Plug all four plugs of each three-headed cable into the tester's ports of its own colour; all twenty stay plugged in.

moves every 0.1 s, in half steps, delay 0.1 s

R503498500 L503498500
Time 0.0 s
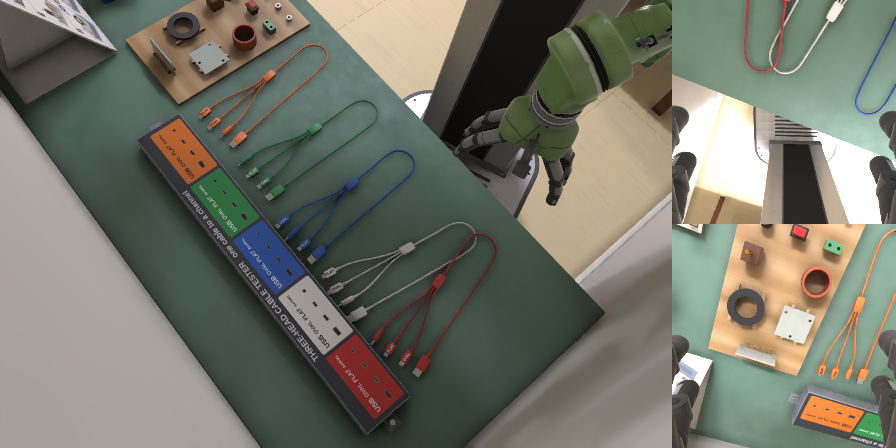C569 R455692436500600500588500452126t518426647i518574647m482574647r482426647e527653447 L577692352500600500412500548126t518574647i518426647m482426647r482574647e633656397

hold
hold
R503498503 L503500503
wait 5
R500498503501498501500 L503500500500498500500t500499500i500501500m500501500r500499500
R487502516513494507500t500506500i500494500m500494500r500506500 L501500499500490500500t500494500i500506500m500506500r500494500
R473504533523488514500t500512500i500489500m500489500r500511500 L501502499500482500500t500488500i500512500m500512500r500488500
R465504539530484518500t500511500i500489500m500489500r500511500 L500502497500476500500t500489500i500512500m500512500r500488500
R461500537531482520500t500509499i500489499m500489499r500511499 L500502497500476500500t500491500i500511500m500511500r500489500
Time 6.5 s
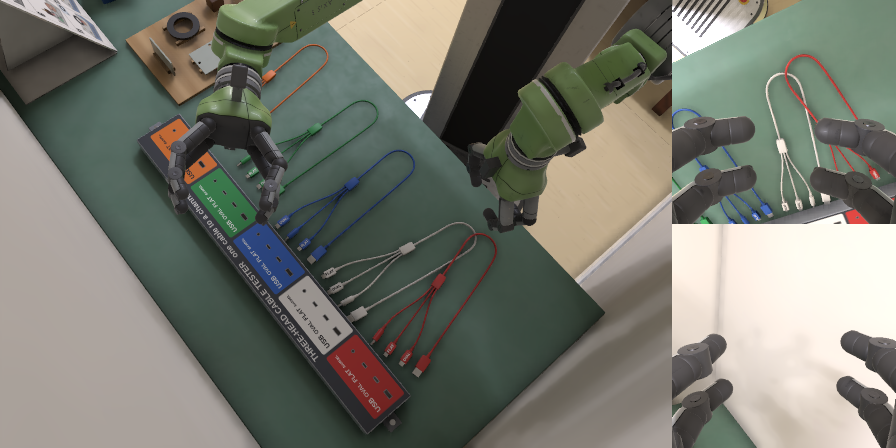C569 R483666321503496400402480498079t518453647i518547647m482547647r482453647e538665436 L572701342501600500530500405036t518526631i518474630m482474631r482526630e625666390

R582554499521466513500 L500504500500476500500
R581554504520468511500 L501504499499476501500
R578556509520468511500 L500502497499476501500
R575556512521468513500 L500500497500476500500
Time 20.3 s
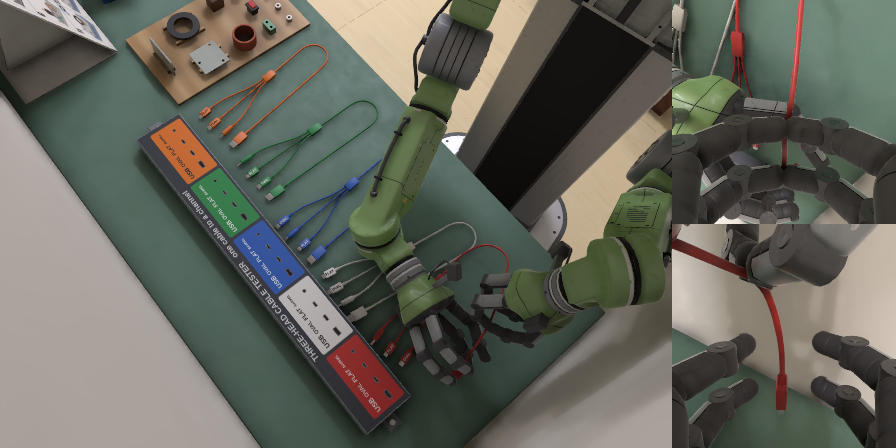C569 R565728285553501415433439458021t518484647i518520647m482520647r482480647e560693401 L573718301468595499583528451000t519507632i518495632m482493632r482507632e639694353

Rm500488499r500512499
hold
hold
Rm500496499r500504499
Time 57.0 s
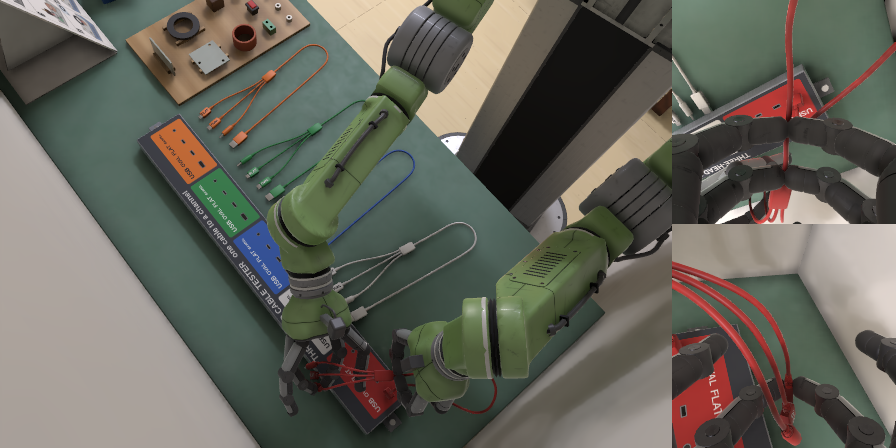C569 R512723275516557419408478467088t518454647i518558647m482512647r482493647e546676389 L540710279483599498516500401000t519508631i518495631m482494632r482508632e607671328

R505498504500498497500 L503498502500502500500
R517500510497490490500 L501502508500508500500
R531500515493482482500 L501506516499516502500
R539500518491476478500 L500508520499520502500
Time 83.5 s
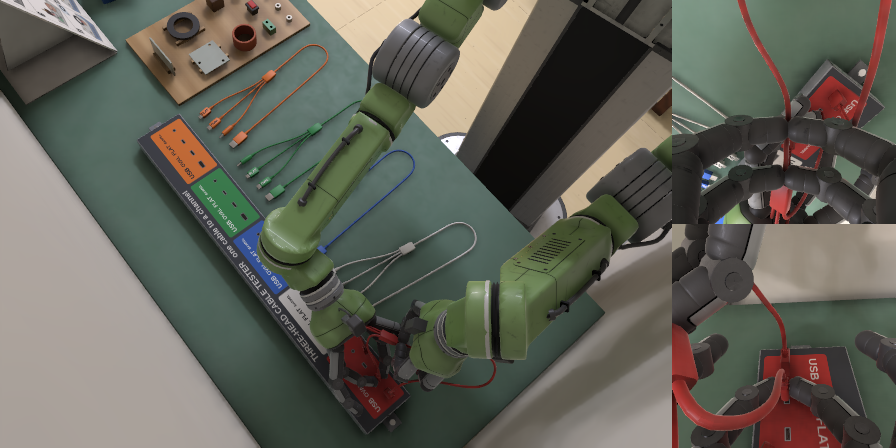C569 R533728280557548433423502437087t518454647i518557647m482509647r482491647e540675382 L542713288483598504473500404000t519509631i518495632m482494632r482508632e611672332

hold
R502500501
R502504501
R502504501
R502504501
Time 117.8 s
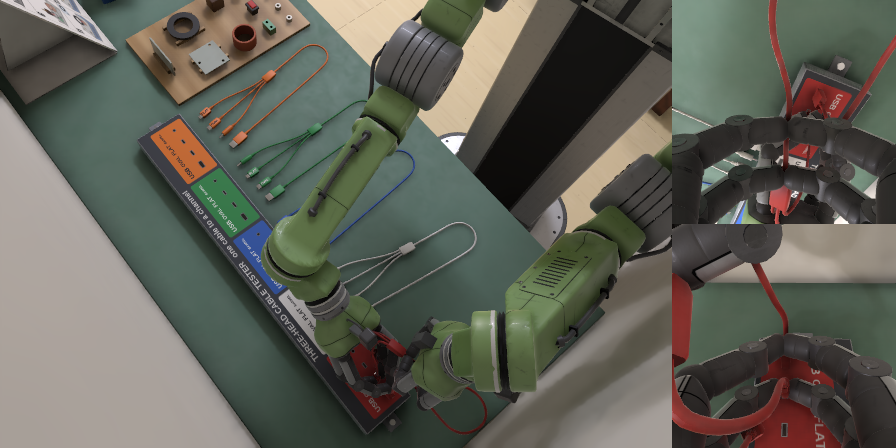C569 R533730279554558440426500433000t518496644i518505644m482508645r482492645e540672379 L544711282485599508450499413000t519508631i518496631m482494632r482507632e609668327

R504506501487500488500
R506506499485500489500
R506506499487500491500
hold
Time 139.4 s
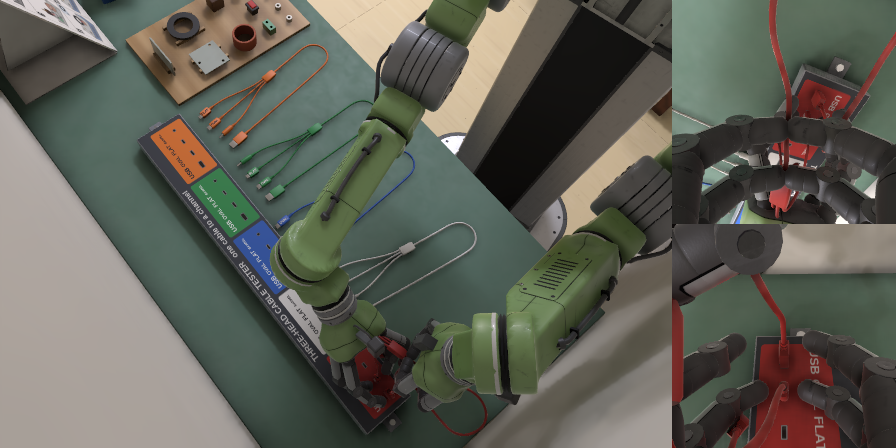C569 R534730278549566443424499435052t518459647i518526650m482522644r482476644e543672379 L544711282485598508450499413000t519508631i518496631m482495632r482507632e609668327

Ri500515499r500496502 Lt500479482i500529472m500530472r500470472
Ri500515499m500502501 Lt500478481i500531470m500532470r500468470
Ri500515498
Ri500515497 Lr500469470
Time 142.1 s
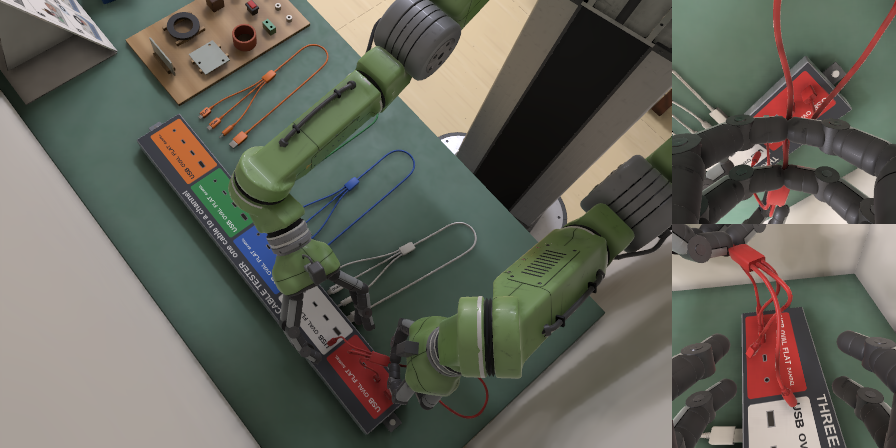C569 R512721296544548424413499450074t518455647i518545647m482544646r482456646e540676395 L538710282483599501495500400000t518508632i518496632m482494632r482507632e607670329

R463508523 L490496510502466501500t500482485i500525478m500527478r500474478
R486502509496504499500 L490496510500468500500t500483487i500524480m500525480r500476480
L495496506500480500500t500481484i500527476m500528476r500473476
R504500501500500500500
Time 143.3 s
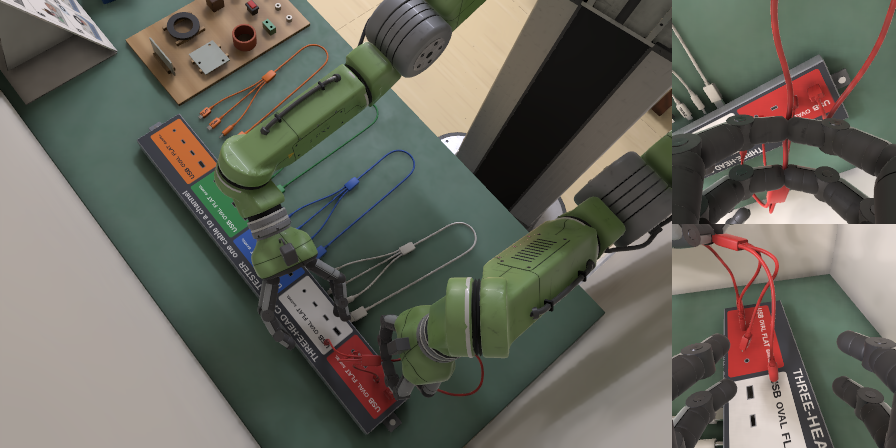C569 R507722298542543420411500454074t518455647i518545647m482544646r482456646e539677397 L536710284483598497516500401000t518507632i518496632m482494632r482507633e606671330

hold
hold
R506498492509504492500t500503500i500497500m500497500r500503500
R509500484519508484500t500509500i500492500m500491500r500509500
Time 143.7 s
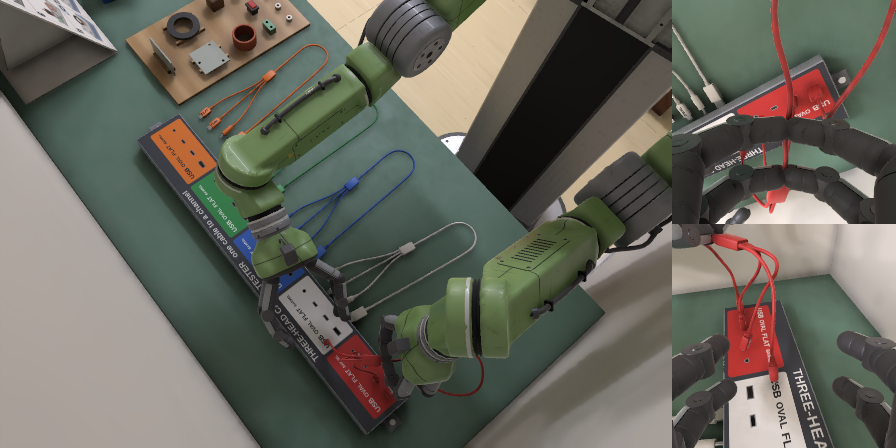C569 R507722298542543420411503455073t518456647i518544647m482544646r482456646e539677396 L536710284483598497516500401000t518507632i518496632m482494632r482507633e606671330

R513500479524512481500t500512500i500488500m500488500r500512500
R514502481526512482500t500512500i500488500m500488500r500512500
R515504479526512482500t500511500i500488500m500489500r500511500
R519506477526510482500t500512497i500483496m500483496r500517496
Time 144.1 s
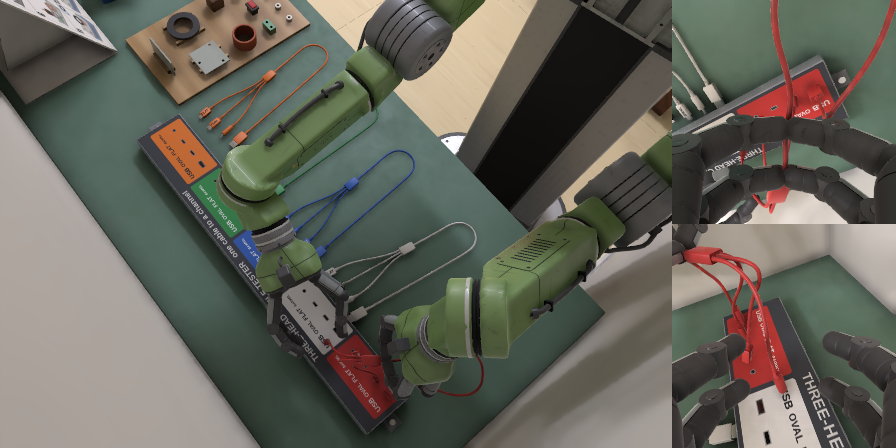C569 R510723293542552425409522464046t518470647i518532647m482531647r482469646e538673392 L536710284483598497516500401000t518507632i518496632m482494632r482507633e606671330

R531514471524510481500t500501500i500498500m500499500r500501500
R540518470523510482500t500505499i500492499m500493499r500507499
R530514480t500498502i500503502m500504502r500496502
R512504494505502496500
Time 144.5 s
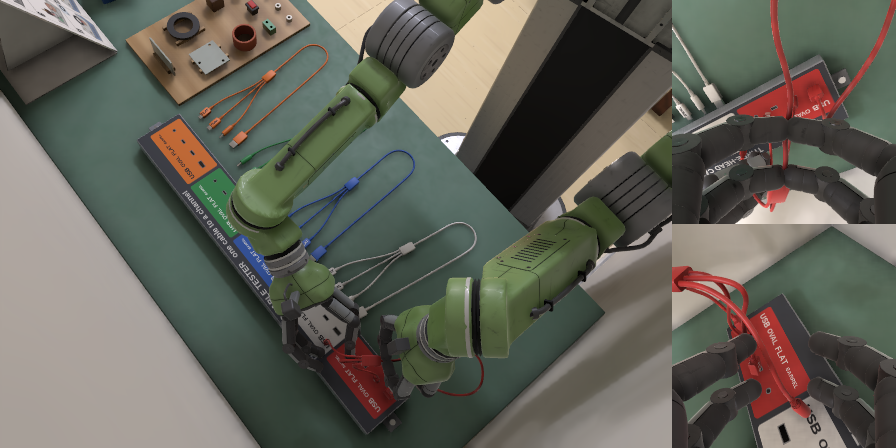C569 R516727288544557431411537474032t518476646i518523646m482523646r482477645e538671387 L536710283483598497516500401000t518507632i518496632m482494632r482507633e606671330

Rt500498501
Ri500502500
hold
R502498501
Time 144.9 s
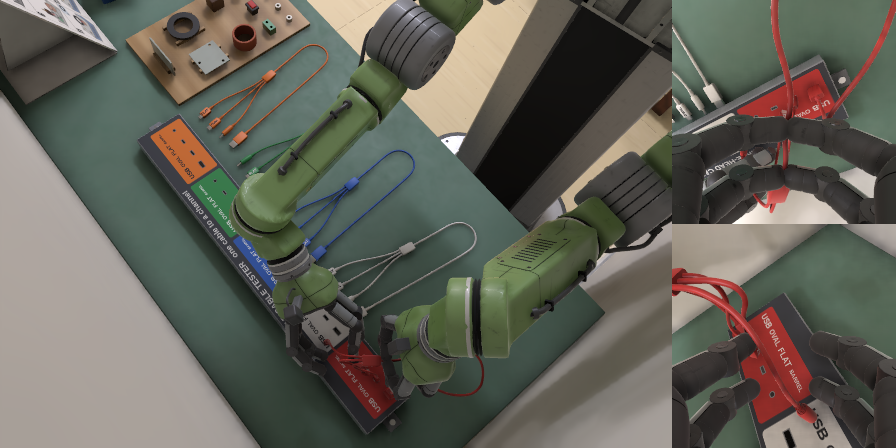C569 R516727288544557431411538474036t518474647i518526647m482526647r482474646e538671387 L536710284483598497516500401000t518507632i518496632m482494632r482507633e606671330

hold
hold
hold
hold
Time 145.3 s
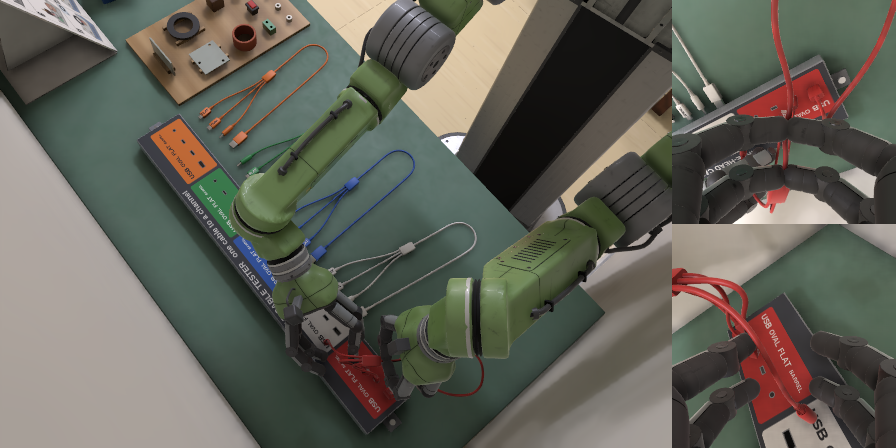C569 R516727288544557431411538474037t518474647i518526647m482526647r482474646e538671387 L536710284483598497516500401000t518507632i518496632m482494632r482507633e606671330

hold
hold
R506496502498500503500t500495500i500505500m500505500r500495500
R508494503496498505500t500489500i500511500m500511500r500489500
R509494504496496505500t500487500i500513500m500513500r500487500
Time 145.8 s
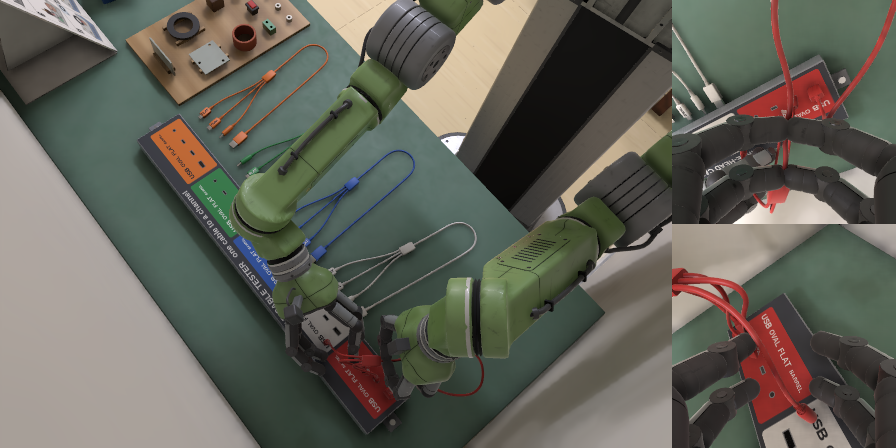C569 R516726288544557431411537474041t518471647i518528647m482528647r482472646e539671388 L536710283483598497516500401000t518507632i518496632m482494632r482507633e606671330

R508494506498494506500
R508494506498496506500i500505500m500505500r500495500
R509492504496496505500
R509494504496496505500
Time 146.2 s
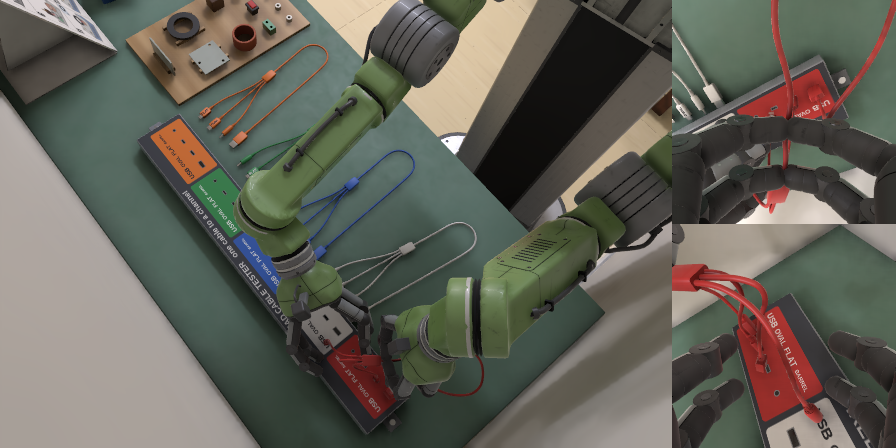C569 R517725289544558431410533471063t518460647i518539647m482539647r482461647e540672389 L536710284483598497516500401000t518507632i518496632m482494632r482507633e606671330

R509494504496496505500
hold
hold
hold
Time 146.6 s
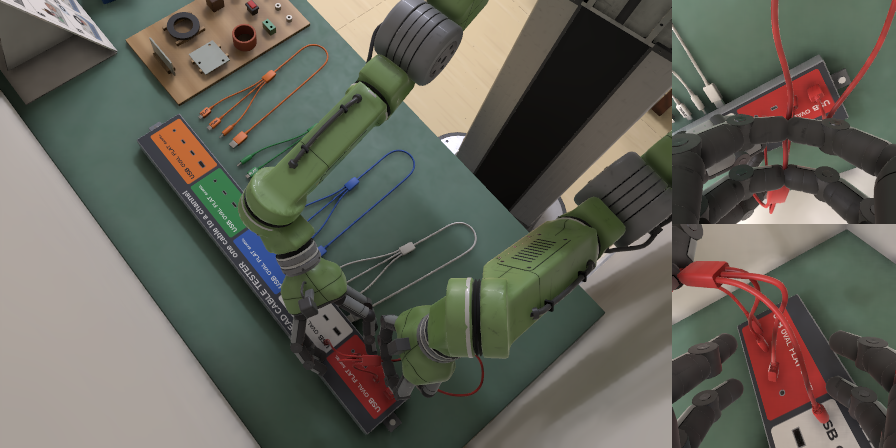C569 R519725289544558431410530468063t518460647i518539647m482539647r482461647e541672390 L536710284483598497516500401000t518507632i518496632m482494632r482507633e606671330

hold
hold
R510502497494500498500t500503500i500497500m500497500r500503500
R516506492489502495500t500509500i500492500m500492500r500508500
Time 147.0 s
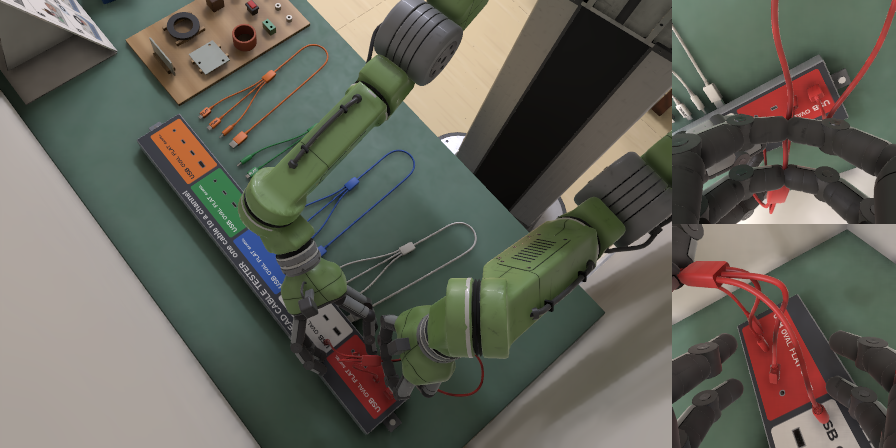C569 R519725289544557431410530468063t518460647i518539647m482539647r482461647e541672390 L536710284483598497516500401000t518507632i518496632m482494632r482507633e606671330

R521510488488504493500t500512500i500488500m500488500r500512500
R520508490488504493500t500512500i500488500m500488500r500512500
R512504494491504496500t500513500i500488500m500488500r500512500
R506502499t500505499i500493499m500493499r500507499
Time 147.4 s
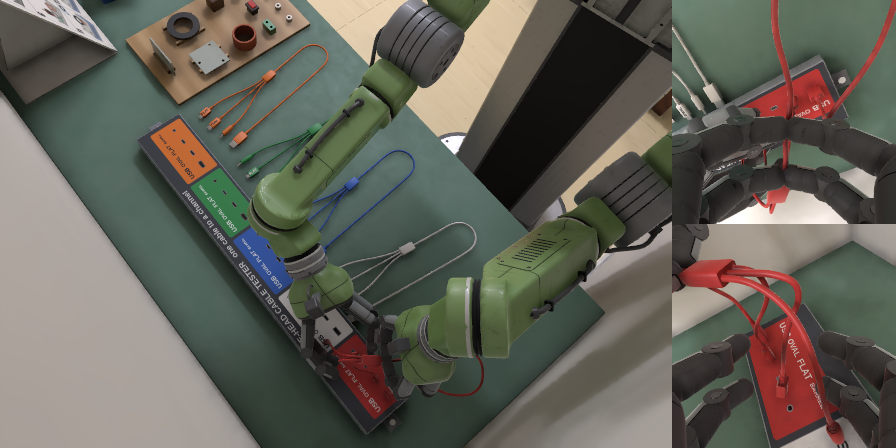C569 R522726286545549425411531467039t518473647i518528647m482528647r482472647e543675391 L536710284483598497516500401000t518507632i518496632m482494632r482507633e606671330

Rt500521492i500471489m500471489r500528489
Rt500503500i500497500m500497500r500503500
Rt500511496i500486495m500485495r500514495
Rt500492504i500510505m500510505r500491505
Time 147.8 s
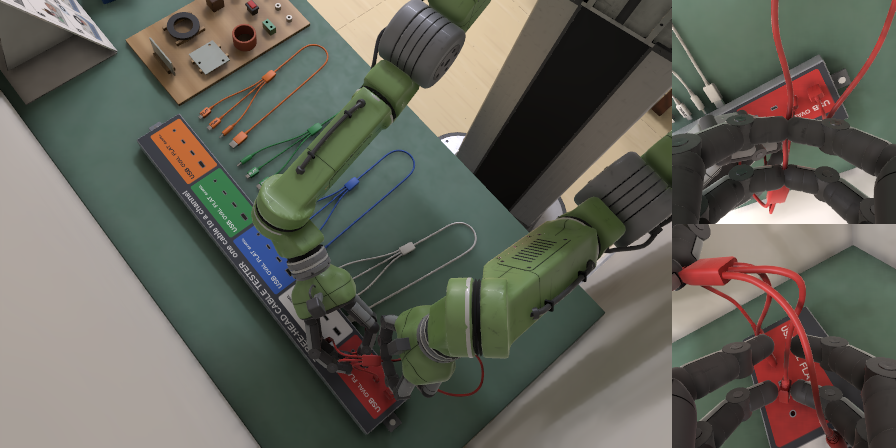C569 R523727286544548424411531468009t518487644i518511643m482512644r482487643e543676391 L536710284483598497516500401000t518507632i518496632m482494632r482507633e606671330

Rt500495502m500507503
R502498501t500493503m500510504r500491504
Rm500504501r500496501
Rm500501500r500499500
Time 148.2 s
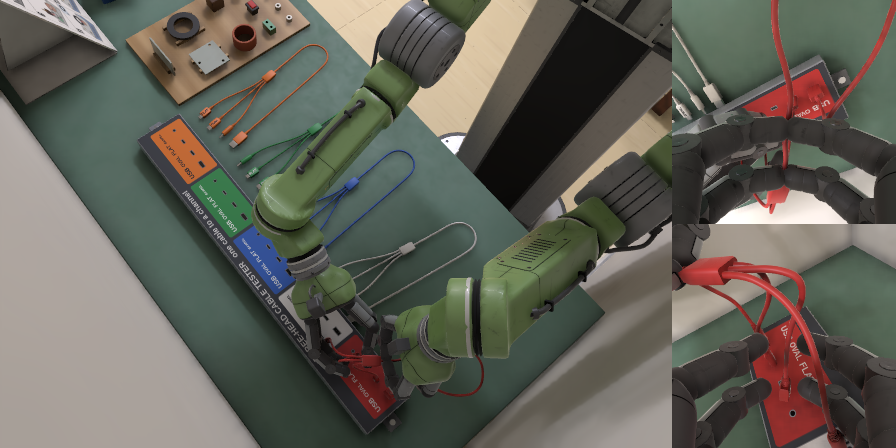C569 R523727286544548424411531468021t518481646i518518647m482519647r482481647e543676391 L536710284483598497516500401000t518507632i518496632m482494632r482507633e606671330

hold
Rt500505500i500495500m500494500r500505500
hold
Rt500505500i500495500r500505500
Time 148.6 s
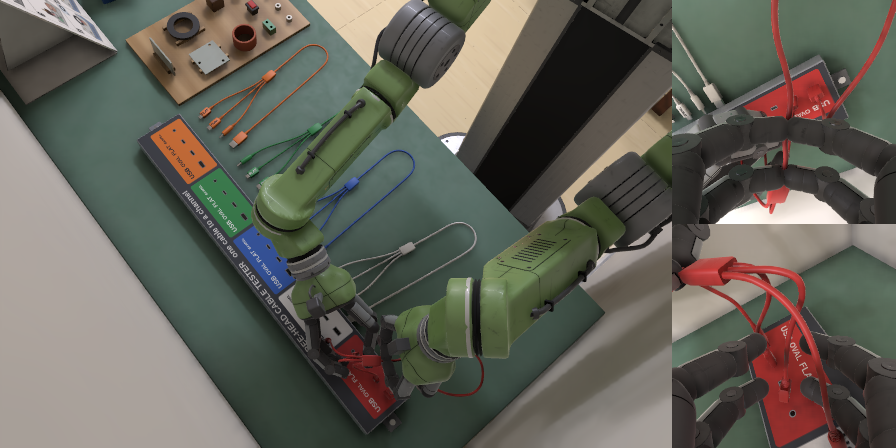C569 R523727286544548424411531468018t518483647i518517647m482518647r482482647e543676391 L536710284483598497516500401000t518507632i518496632m482494632r482507633e606671330

Rt500505500i500494500m500494500r500506500
Rt500505500i500495500m500494500r500505500
Rt500505500i500494500m500494500r500506500
Rt500505500i500494500m500494500r500506500
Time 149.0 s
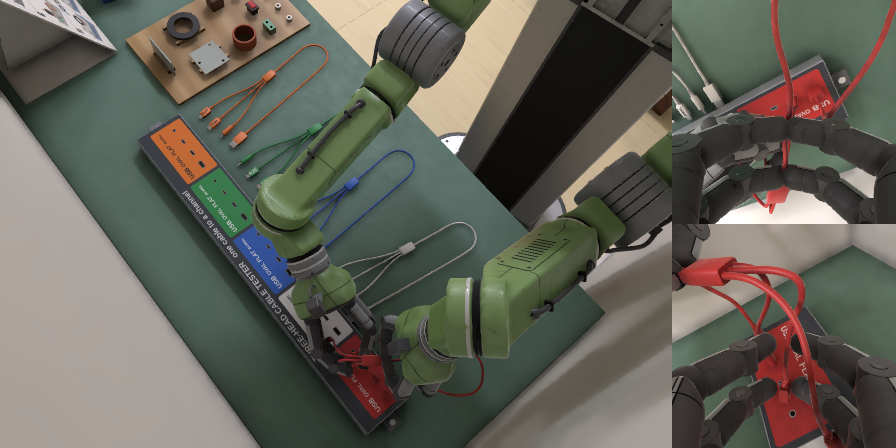C569 R523727286544548424411531468006t518489647i518511647m482511647r482488647e543676391 L536710284483598497516500401000t518507632i518496632m482494632r482507633e606671330

Rt500505500i500494500m500499499r500501500
Rt500502499i500496498m500494497r500505498
Rt500511494i500483490m500479489r500520490
Rt500519488i500472481m500468481r500531481
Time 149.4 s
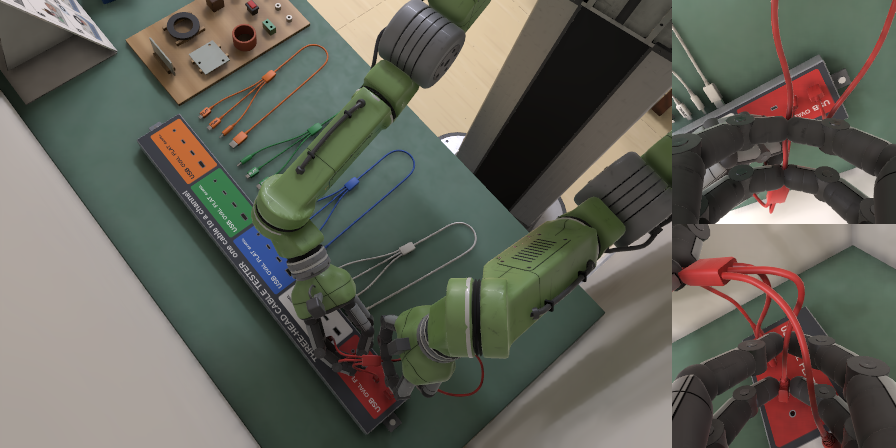C569 R523727286544548424411531468000t518493647i518506647m482510647r482490647e543676391 L536710284483598497516500401000t518507632i518496632m482494632r482507633e606671330

Rt500512494i500482490m500478489r500522489
Rt500504498i500493497m500488495r500511495
Rt500499500i500499500m500494498r500505498
Ri500500499
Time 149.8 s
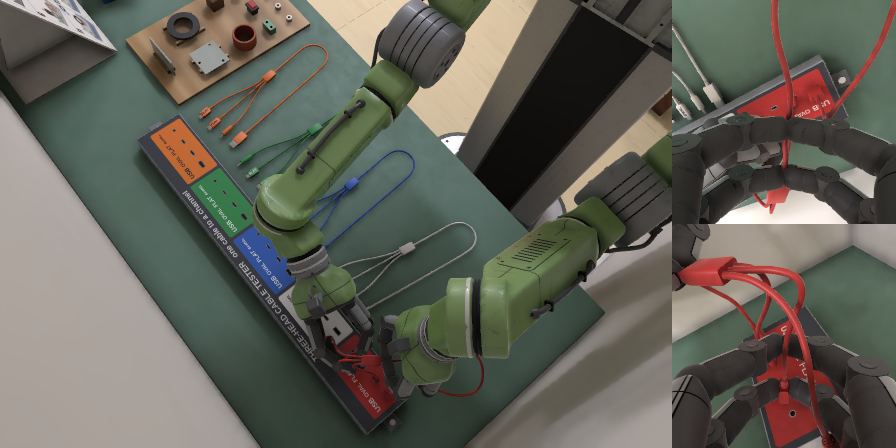C569 R523727286544548424411531468000t518494646i518505645m482509647r482490647e543676391 L536710284483598497516500401000t518507632i518496632m482494632r482507633e606671330

Rt500500499
Ri500499499
R504498498498496503500t500504498i500494497m500489495r500511496 L502496501500502500500
R513500489491488508500t500517490i500475485m500470482r500530483 L501496498500510500500
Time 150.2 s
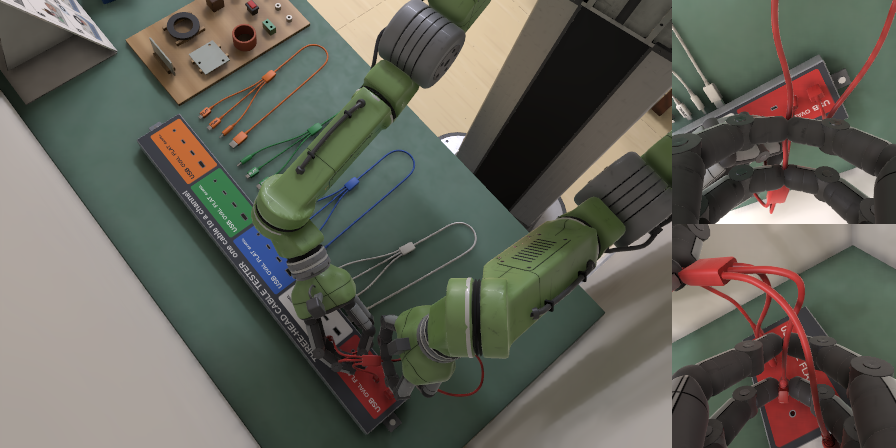C569 R523727286544548425411531468000t518492645i518506645m482509647r482490647e543676391 L536710284483598497516500401000t518507632i518496632m482494632r482507633e606671330

R521500485487480515500t500525484i500465475m500460471r500540472 L504498495500516500500
R519500491483476517500t500518490i500474484m500468480r500532481 L502498494500518500500
R513500499481474519500t500511494i500484491m500476487r500523488 L502498494500518500500
R510500503481474519500t500518489i500475483m500467479r500532480 L501496496499518502500
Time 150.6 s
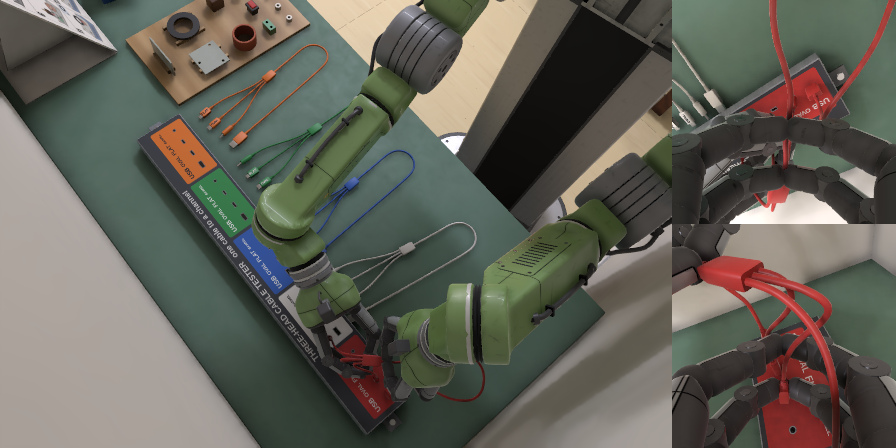C569 R526727284550546426414519453000t518494644i518504644m482508646r482491646e541676387 L536710282483599499505500400000t518507632i518496632m482494632r482507633e605670329

R512500504481474519500t500529479i500461467m500454462r500545463 L501496496499518502500
R511500505481474519500t500530478i500460465m500453460r500546461 L501496496500518500500t500484487i500523481m500524481r500476481
R509502504485478517500t500530479i500460466r500546462 L501498496500516500500t500481484i500527476m500528476r500473476
R506502502491488508500m500454461 L501498498t500479481i500530471m500531471r500469471
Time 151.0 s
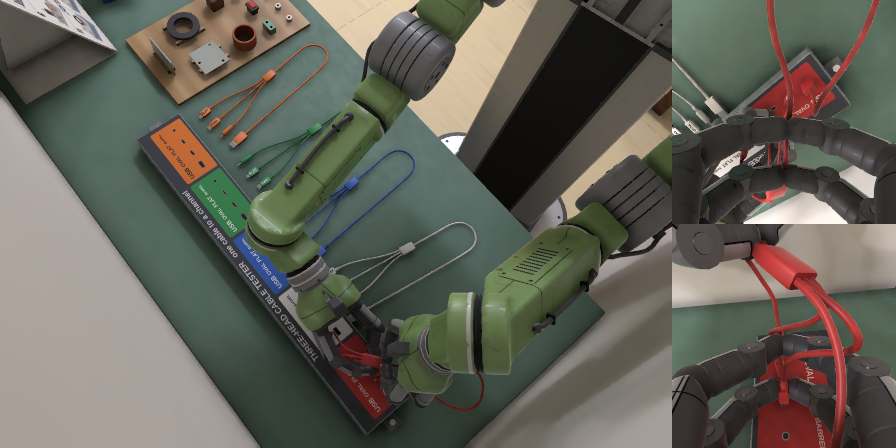C569 R528727285558543430423500436000t518495643i518504644m482508646r482491646e538676385 L536710281483599501492500400000t518507632i518496632m482494632r482507633e605668327

R504500501498496503500i500459466 Lt501476479i500532467m500533467r500467467
R503498502 Lt501474476i500534462m500536463r500465462
Lt500473473i500536457m500537458r500463457
Li500536458
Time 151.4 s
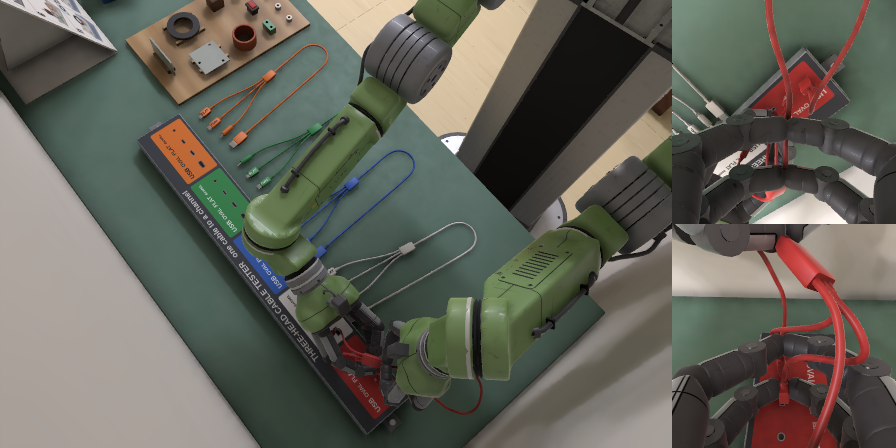C569 R528727285559543431425497434000t519495643i518504644m482508646r482491646e538676385 L536710281483599501490500401000t518507632i518496632m482495632r482507632e605668327

hold
Lt500473473i500538457m500539458r500462457
Lm500539457
hold
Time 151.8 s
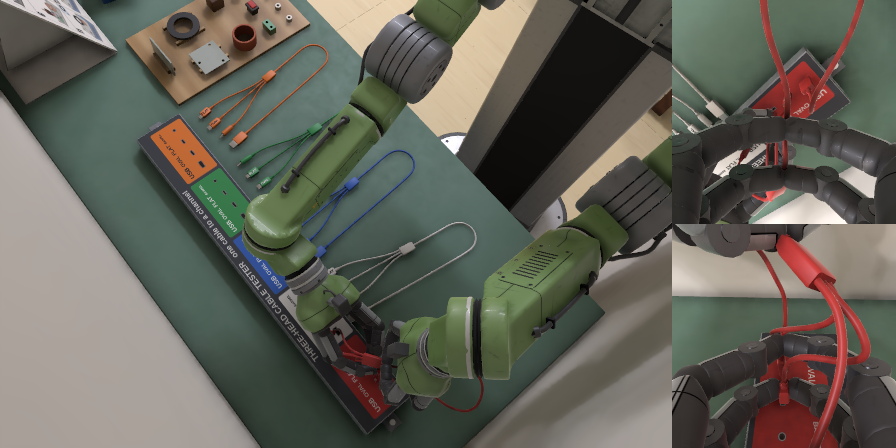C569 R528727285559543431425497434000t518495643i518504644m482508646r482491646e538676385 L536710281483599501490500401000t518507631i518496632m482495632r482506632e605668327

Lt500472473
Lt500471473
hold
R504500501
hold
R504500501
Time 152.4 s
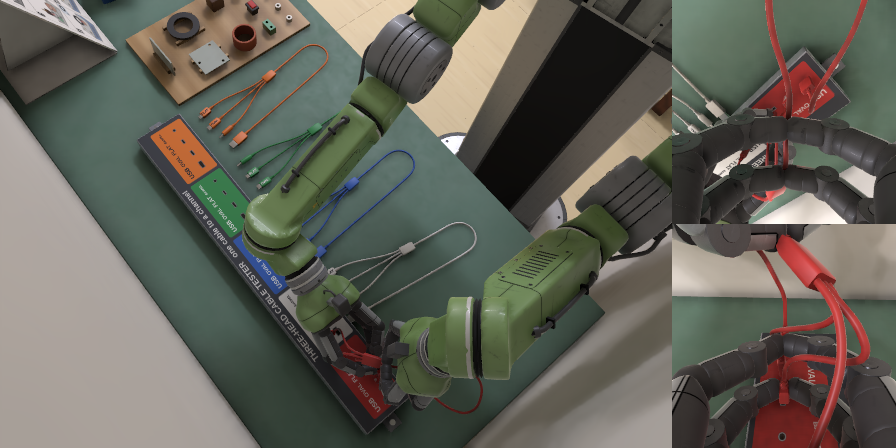C569 R528728285559543431425497434000t519495643i518504644m482508646r482491646e538676385 L536710281483599501490500401000t518507632i518496632m482495632r482506632e605668327

R504502501 Lt500471472
R504504501
R503506502
R503506502
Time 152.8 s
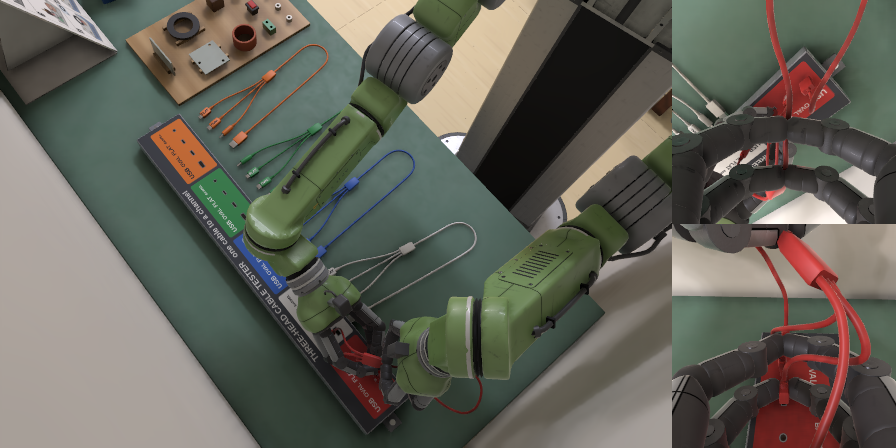C569 R528728285559543431425497434000t519495644i518504644m482508646r482492646e538676384 L536710281483599501490500401000t518507632i518496632m482495632r482506632e605668327

R503506502
R503508502
R503508502
hold
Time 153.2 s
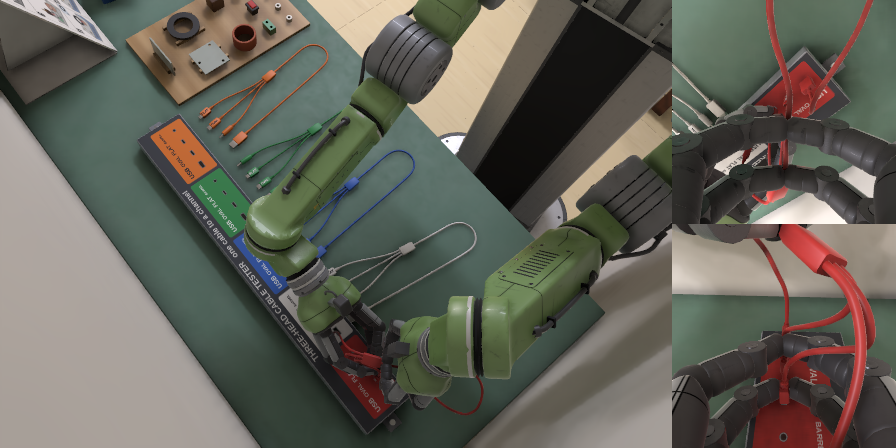C569 R528729285559543431425496434000t518495644i518504644m482508646r482492646e538676384 L536710281483599501490500401000t518507632i518496632m482495632r482506632e605668327

hold
hold
hold
hold
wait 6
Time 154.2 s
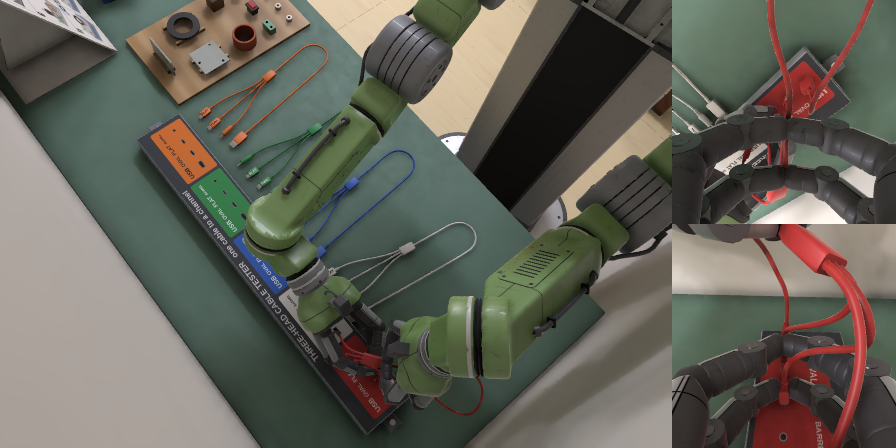C569 R528729285559543431425496434000t518495644i518504644m482508646r482492646e538676384 L536710281483599501490500401000t518507632i518496632m482495632r482506632e605668327

hold
R505510504
R505514504
R505516504
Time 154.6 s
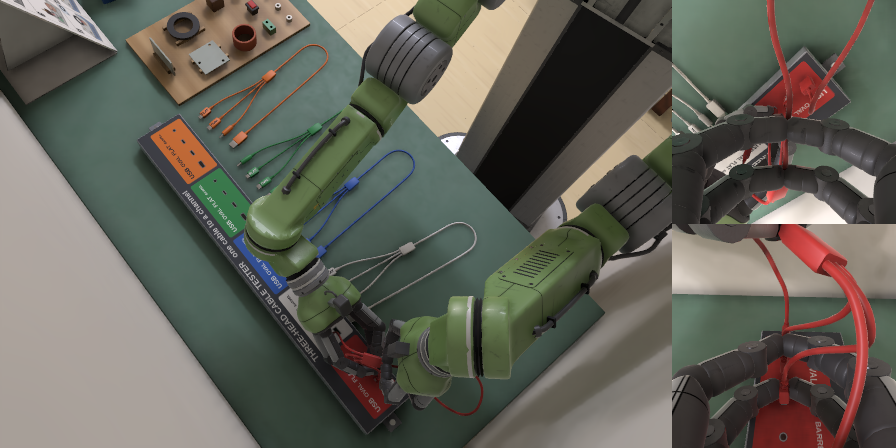C569 R528729285559543431425496434000t518495644i518504644m482508646r482492646e538676384 L536710281483599501490500401000t518507632i518496632m482495632r482506632e605668327

R505518504
R505518504
R505520504
hold
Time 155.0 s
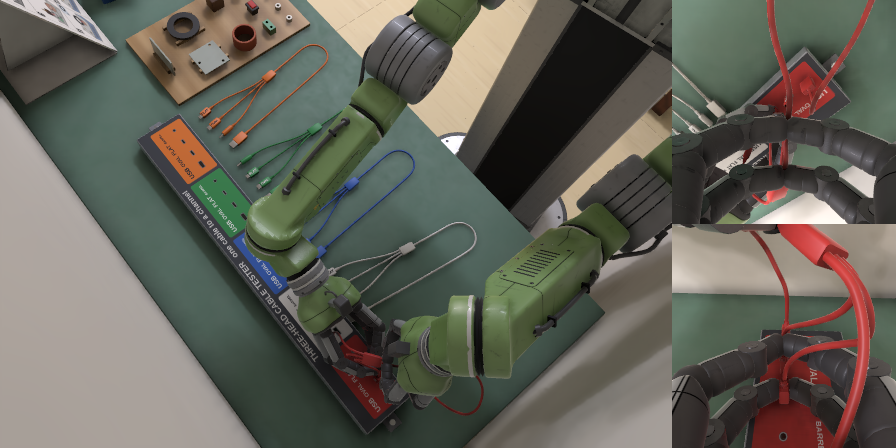C569 R528729285558543431425496434000t518495644i518504644m482508646r482492646e538676384 L536709281483599501490500401000t518507632i518496632m482495632r482506632e605668327

hold
hold
hold
hold
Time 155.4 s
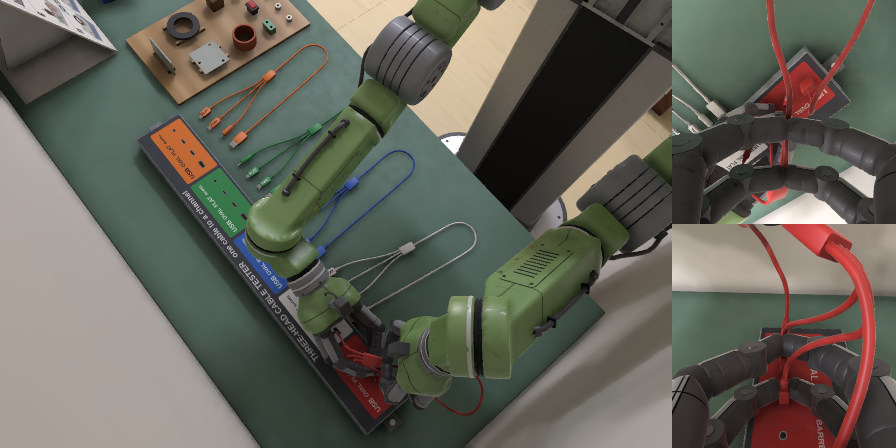C569 R528730285559543431425496434000t518495644i518504644m482508646r482492646e538677384 L536710281483599501490500401000t518507632i518496632m482495632r482506632e605668327

hold
hold
hold
hold
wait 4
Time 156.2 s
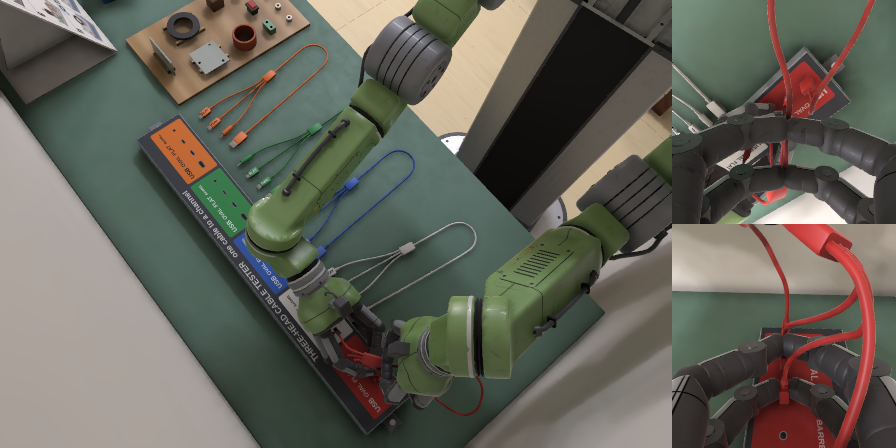C569 R528730285558543431425496434000t518495644i518504644m482508646r482492646e538677384 L536709281483599501490500401000t518507632i518496632m482495632r482506632e605668327

hold
hold
R504508505
R503504502
R503502502
R502500504
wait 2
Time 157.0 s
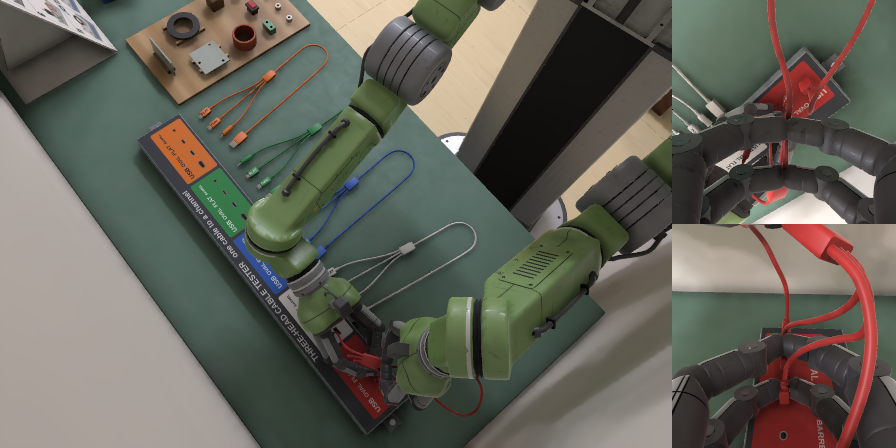C569 R528730285559543431425497434000t518495644i518504644m482508646r482492646e538677384 L536710281483599501490500401000t518507632i518496632m482495632r482506632e605668327

Rt500507496i500482490m500476485r500523486
Rt500474504i500513502m500509499r500491499
Rt500474504i500520506
Rt500473503m500509498r500491498
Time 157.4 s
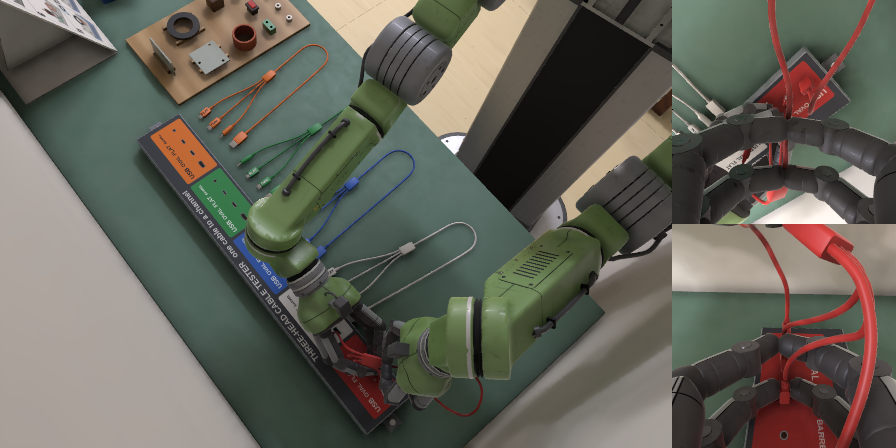C569 R529730285559543432425497434017t518478647i518510645m482513645r482488644e538677384 L536710281483599501490500401000t518507632i518496632m482495632r482506632e605668327

Rt500476500i500521505m500510499r500489500
Rt500484499i500518502m500514501r500486502
Ri500517500m500511502r500489502
Ri500516499m500507502r500494502
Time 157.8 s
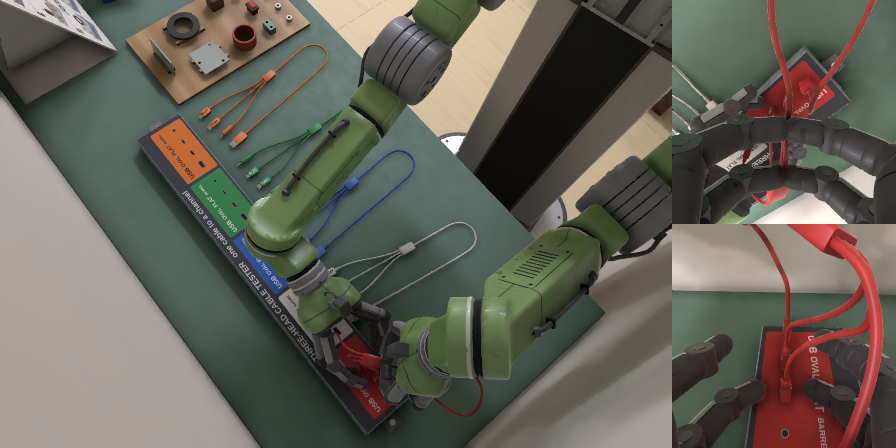C569 R528730285559543431425497434063t518455647i518534650m482526645r482474645e538677384 L536710281483599501490500401000t518507632i518496632m482495632r482506632e605668327

Ri500515498m500502501
Ri500515498
Ri500514497
Ri500510498
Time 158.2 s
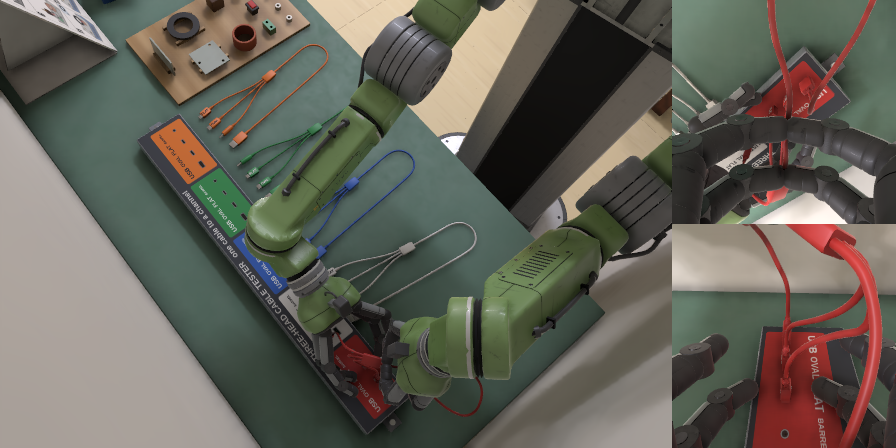C569 R528730285559543431425497434081t518454647i518551648m482528646r482472646e538677384 L536710281483599501490500401000t518507632i518496632m482495632r482506632e605668327

R499498502
R485490511
R469482522
R458476534
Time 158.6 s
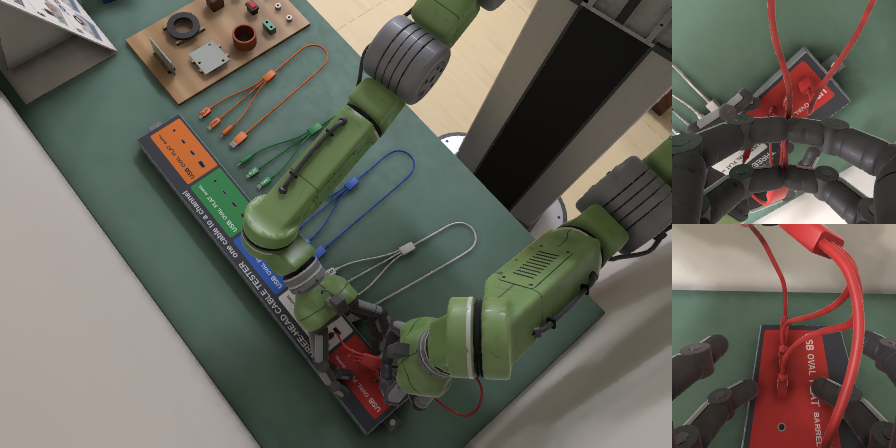C569 R525729287559543431425497434087t518454647i518557647m482528646r482472646e537676385 L536710281483599501490500401000t518507632i518496632m482495632r482506632e605668327

R452474542501504498500
R448476547501510498500
R447480548500518497500
R450486548501526496500
